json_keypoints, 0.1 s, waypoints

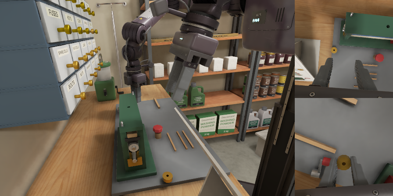R 554 -200 88, 0 0 -100, -47 88 0, 23. L 492 167 245, 34 -4 -94, 0 -100 4, 40. Base. Camera 596 495 371, -12 -92 -38, -99 16 -7
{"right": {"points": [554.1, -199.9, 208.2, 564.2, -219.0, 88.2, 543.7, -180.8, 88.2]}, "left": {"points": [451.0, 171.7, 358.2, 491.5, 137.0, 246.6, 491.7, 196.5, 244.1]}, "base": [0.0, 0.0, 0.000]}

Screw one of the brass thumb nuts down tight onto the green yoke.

{"right": {"points": [556.3, -185.7, 219.4, 562.1, -193.7, 99.4, 550.0, -177.7, 99.5]}, "left": {"points": [450.7, 172.1, 358.2, 491.3, 137.4, 246.7, 491.6, 196.9, 244.2]}, "base": [-0.3, -0.5, 0.000]}
